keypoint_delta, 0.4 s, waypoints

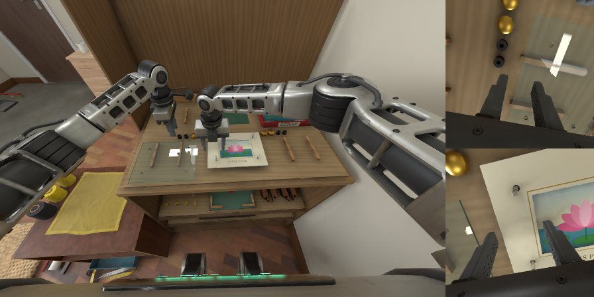R -35 442 368, 0 100 0, 100 0 7, 60. L -189 397 417, 0 100 0, 6 0 -100, 32. Base. Camera 1275, 0 78 63, 100 0 0

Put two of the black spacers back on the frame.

R513458505501500495500500504 L499521536 B500500500
